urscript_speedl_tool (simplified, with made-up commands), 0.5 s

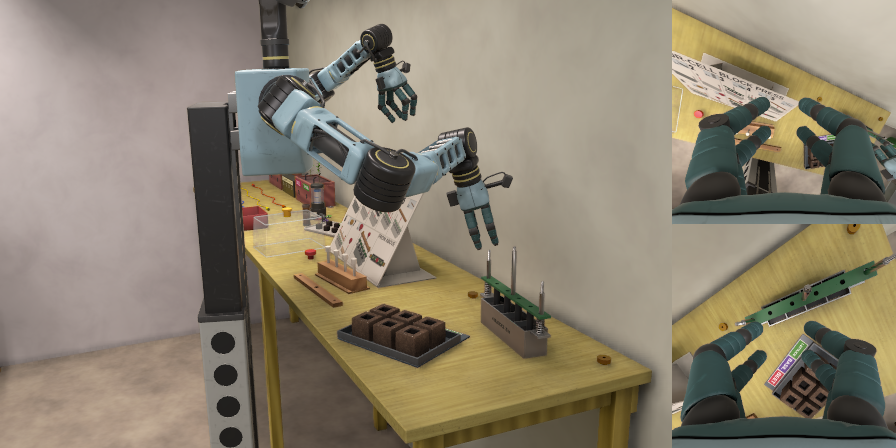R 320 390 1402, 30 95 8, -15 13 -98, 42, tips 18 -29 131, 19 29 131, -19 28 131, -19 -29 131. L 182 149 1855, 31 95 8, 66 -16 -74, 29, tips 18 23 131, 19 -23 131, -19 -23 131, -19 23 131. Base. Camera 622, -1 24 97, 100 4 0

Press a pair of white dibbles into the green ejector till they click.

right: speedl(in_tool([-0.178, -0.055, 0.075, 0.11, -0.04, 1.15]), a=5)
right: rq_move(159)
right: set_thumb([0.000, 0.000, 0.000])
right: set_index([0.000, 0.000, 0.000])
right: set_middle([0.000, 0.000, 0.000])
right: set_ring([0.000, 0.000, 0.000])
left: speedl(in_tool([0.000, -0.001, 0.000, 0.00, 0.00, 0.00]), a=5)
left: rq_move(189)
left: set_thumb([0.000, 0.000, 0.000])
left: set_index([0.000, 0.000, 0.000])
left: set_middle([0.000, 0.000, 0.000])
left: set_ring([0.000, 0.000, 0.000])
set_base([0.000, 0.000, 0.000])
